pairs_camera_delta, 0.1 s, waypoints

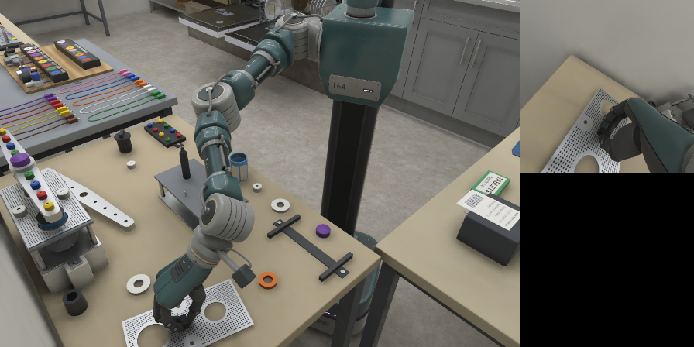R -138 267 708, 1 79 61, -88 29 -37, 7, tips 16 38 122, 23 61 124, 6 60 124, -10 43 56, -22 42 51. Base. Camera 1458, -1 -80 -60

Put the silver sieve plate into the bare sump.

position x=+0 y=-24 z=-18 rotation rx=-0.2 ry=+0.3 rz=+0.4 grip=-7 thumb thumb_x=+1 thumb_y=+12 thumb_z=-4 index index_x=-1 index_y=-6 index_z=-2 middle middle_x=-1 middle_y=-7 middle_z=-3 ring ring_x=+0 ring_y=-1 ring_z=+0 little little_x=+0 little_y=+0 little_z=+0 | base forward=+0 left=-1 turn_left=+0.0
